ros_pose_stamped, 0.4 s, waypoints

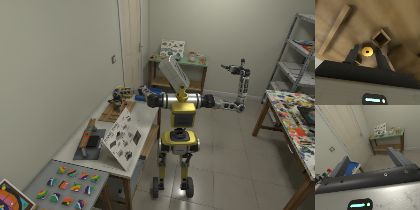R 361 -441 1326, 94 33 -9, 31 -94 -14, 110. L 416 576 802, 0 0 -100, 95 32 0, 49. Base. Camera -1187 247 1929, 83 -4 -55, -3 -100 3
right_pose: {position: {x: 0.3606, y: -0.4414, z: 1.3259}, orientation: {x: -0.736, y: -0.073, z: -0.655, w: 0.157}}
right_gripper: {position: 0.1100}
left_pose: {position: {x: 0.4158, y: 0.5763, z: 0.8021}, orientation: {x: -0.584, y: -0.812, z: 0.003, w: 0.000}}
left_gripper: {position: 0.0491}
base: {forward: 0.0000, left: 0.0000, turn_left: 0.000}

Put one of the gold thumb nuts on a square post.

left_pose: {position: {x: 0.4144, y: 0.5775, z: 0.8034}, orientation: {x: -0.584, y: -0.812, z: -0.002, w: 0.002}}
left_gripper: {position: 0.0201}
